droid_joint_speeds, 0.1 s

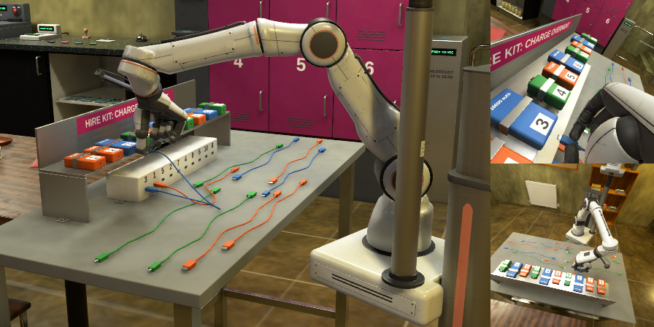R joints -44 27 76 -70 101 89, 608 330 945, 17 8 -98, 40 -91 0, 0, tips 24 52 154, 26 81 157, 9 64 89, -14 61 79, -31 60 72. Torso joints 360. Base. Camera -793 1290 1401, 71 -65 -28, -68 -73 0

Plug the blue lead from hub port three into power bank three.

[-0.01, 0.17, -0.24, -0.15, 0.22, -0.08, 1.00, 0.000, 0.000, 0.000, 0.000, 0.000, 0.000, 0.000, 0.000, 0.000, 0.000, 0.000, 0.000, 0.000, 0.000, 0.000, 0.001, 0.000, 0.000, 0.00]
